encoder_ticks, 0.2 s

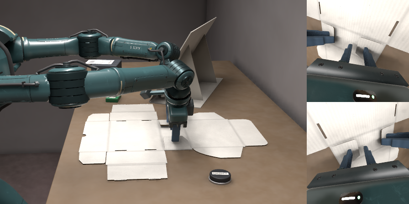R joints 96 16 -102 53 -59 72 -149, 606 -55 30, 0 41 -91, 0 91 41, 35. L joints 91 18 -90 54 -70 76 -146, 606 58 30, 1 -41 -91, -1 91 -41, 35. Torso joints 275. Base. Camera 477 -1213 500, 6 95 -31, 100 -6 0
3138,2234,893,2646,1378,2868,357,35,3078,2250,1030,2659,1249,2916,392,35,275,0,0,2048

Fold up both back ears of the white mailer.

3165,2208,878,2629,1365,2908,376,47,3107,2229,1013,2651,1235,2948,416,49,274,0,0,2048
